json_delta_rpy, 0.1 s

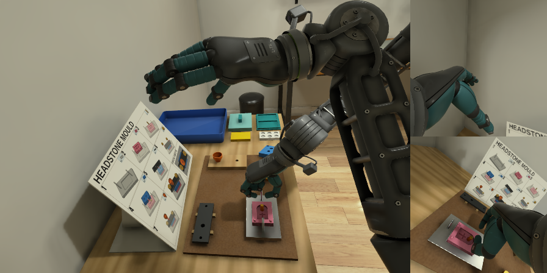R 447 -142 896, 0 0 -100, 100 0 0, 9, tips 17 30 106, 18 64 108, 6 44 74, -10 40 66. L 559 30 1296, 81 -15 -57, -52 -64 -57, 96, tips 15 12 123, 21 -106 124, 4 -106 125, -13 -107 122. Camera 465 371 1435, 18 -83 -53, -98 -14 -13

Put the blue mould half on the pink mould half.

{"right": {"position": {"x": 0.1, "y": -0.2, "z": 0.4}, "grip": 0.10}}
